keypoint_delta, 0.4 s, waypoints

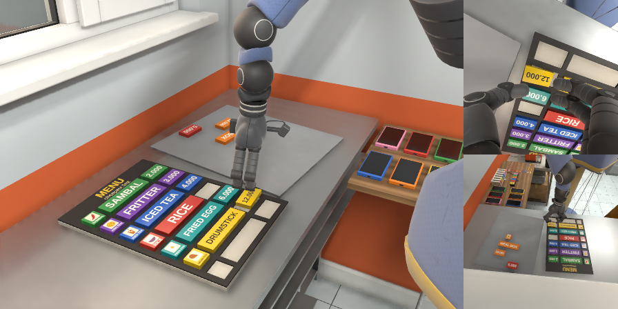R 38 584 917, -5 100 0, -21 -1 -98, 38, tips 0 -31 159, 15 30 160, -15 29 160. Base. Camera 661, 0 49 87, 100 0 0

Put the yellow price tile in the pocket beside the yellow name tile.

R500499502534501476474501524t500500500i500500500m500499500 B500500500
